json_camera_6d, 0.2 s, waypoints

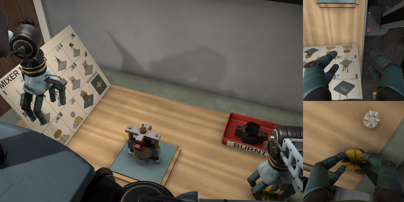R 327 261 832, 1 77 64, 100 -3 1, 38, tips 18 -26 130, 19 28 131, -19 28 131, -19 -27 131. L -304 23 866, 2 77 64, -39 59 -70, 74, tips 18 45 131, 19 -45 131, -19 -45 131, -19 45 131. Base. Camera 780, -1 -77 -64
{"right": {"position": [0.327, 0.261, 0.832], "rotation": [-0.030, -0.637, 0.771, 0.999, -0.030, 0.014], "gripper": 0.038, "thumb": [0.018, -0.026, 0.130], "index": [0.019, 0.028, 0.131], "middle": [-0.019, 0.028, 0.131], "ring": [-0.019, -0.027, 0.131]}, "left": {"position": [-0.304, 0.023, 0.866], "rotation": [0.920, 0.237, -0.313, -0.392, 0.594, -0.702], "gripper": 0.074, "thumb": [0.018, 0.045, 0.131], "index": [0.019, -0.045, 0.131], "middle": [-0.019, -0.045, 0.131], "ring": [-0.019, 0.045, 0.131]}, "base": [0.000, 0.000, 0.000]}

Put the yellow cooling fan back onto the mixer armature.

{"right": {"position": [0.293, 0.217, 0.815], "rotation": [-0.028, -0.636, 0.771, 1.000, -0.028, 0.013], "gripper": 0.023, "thumb": [0.018, -0.021, 0.129], "index": [0.019, 0.017, 0.128], "middle": [-0.019, 0.017, 0.128], "ring": [-0.019, -0.016, 0.128]}, "left": {"position": [-0.305, 0.023, 0.866], "rotation": [0.920, 0.236, -0.314, -0.392, 0.595, -0.702], "gripper": 0.075, "thumb": [0.018, 0.046, 0.131], "index": [0.019, -0.045, 0.131], "middle": [-0.019, -0.045, 0.131], "ring": [-0.019, 0.045, 0.131]}, "base": [0.000, 0.000, 0.000]}
